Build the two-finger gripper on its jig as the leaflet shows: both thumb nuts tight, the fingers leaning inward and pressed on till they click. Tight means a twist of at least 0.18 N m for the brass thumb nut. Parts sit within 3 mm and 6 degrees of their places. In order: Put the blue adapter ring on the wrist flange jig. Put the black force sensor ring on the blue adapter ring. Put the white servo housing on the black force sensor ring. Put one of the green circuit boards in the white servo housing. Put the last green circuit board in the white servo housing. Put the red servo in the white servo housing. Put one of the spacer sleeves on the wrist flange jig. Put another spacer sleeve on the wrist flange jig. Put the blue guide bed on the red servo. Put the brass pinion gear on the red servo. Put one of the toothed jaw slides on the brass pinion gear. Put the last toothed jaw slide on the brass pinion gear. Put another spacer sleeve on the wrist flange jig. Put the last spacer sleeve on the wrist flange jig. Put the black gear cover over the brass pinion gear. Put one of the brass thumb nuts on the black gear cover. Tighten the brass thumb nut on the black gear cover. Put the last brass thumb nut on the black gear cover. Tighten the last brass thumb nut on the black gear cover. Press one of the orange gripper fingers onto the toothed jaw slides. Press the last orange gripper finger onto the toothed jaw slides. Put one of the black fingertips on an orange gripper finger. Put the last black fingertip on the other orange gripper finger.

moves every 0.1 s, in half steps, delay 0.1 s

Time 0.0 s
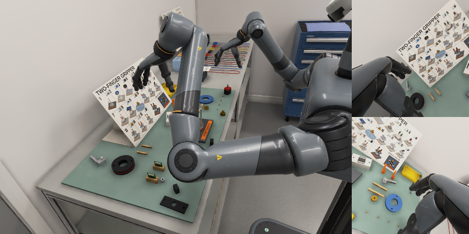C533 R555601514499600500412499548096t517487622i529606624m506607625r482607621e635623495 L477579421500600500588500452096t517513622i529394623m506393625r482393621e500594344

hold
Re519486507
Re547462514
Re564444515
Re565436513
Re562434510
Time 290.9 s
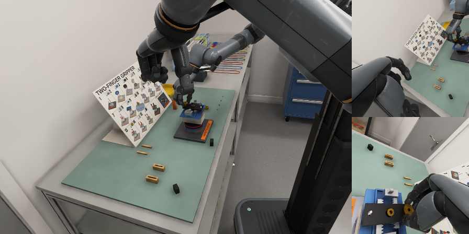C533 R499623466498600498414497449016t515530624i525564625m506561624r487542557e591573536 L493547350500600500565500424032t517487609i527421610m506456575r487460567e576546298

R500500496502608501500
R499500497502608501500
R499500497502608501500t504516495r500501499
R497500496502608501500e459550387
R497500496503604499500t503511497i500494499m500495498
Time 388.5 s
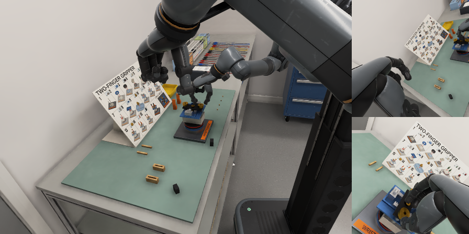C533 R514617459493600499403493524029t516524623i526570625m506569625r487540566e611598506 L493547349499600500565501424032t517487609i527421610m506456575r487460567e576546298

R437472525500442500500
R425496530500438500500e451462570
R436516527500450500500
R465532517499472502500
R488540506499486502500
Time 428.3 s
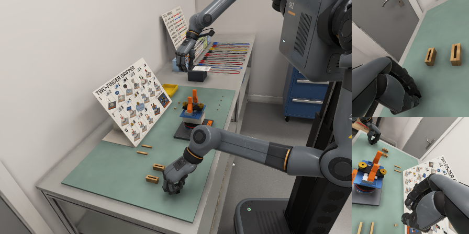C533 R504600509500600499424499435014t517531623i525562624m506562624r487540566e596508546 L486655375497600500592503540010t517467623i525440625m506440624r487460565e588599340

L500488500r500500497
L500476500r500500497
L500466500r500500497
L500460500r500500497
L500462500
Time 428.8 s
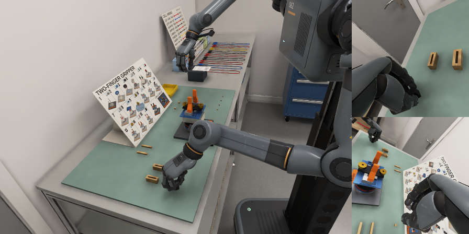C533 R504600509500600499424499435014t517531623i525562624m506562624r487540566e596508546 L486649375497600500592503540009t516466623i525440624m506440624r487460561e588598339

L500470500t503482494r500499497
L498482499
hold
Lr500499499
hold
L501498503500502500500
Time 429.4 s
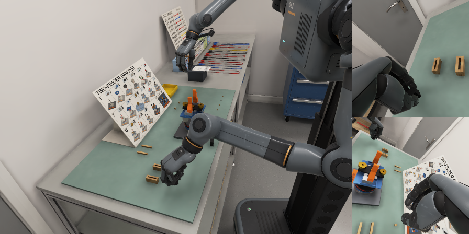C533 R504600509500600499424499435014t517531623i525562624m506562624r487540566e596508546 L486643375497600500592503540009t517466623i525440624m506440624r487458557e588598339

L506490516500508500500
L508480533500518500500
L513472546500534500500
L515466556500550500500e489484468
L516462563500558500500e481478462
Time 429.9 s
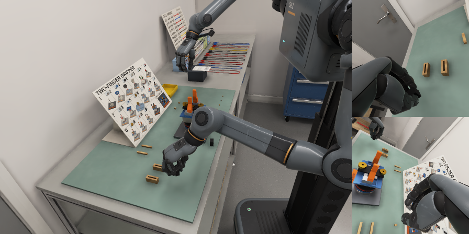C533 R504600509500600499424499435014t517531623i525562624m506562624r487540566e596508546 L488638385497600500599503515009t517466623i525440624m506440624r487458557e587596335

L517460566500562500500
L518458569500564500500
L518458569502562501500
L516458568503562499500
L518458569501564498500
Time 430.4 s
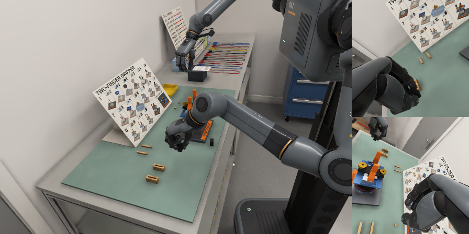C533 R504600509500600499424499435014t517531623i525562624m506562624r487540566e596508546 L492628402496600501593504463009t517466623i525440624m506440624r487458557e581591329

L516458568500562500500
L516458568501562498500
L515458570503564499500
L515458570503564499500
L516458568501562498500
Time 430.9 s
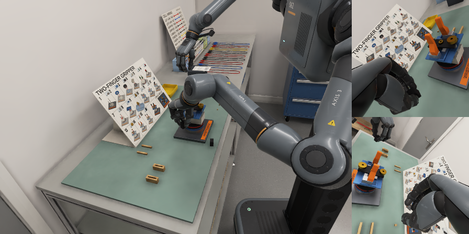C533 R504600509500600499424499435014t517531623i525562624m506562624r487540566e596508546 L497615423498600502551503414009t517466623i525440624m506440624r487458557e560581327

L517458570500562500500
L517456570502564501500
L517458570501564498500
L515460570501562498500
L515462570501560498500
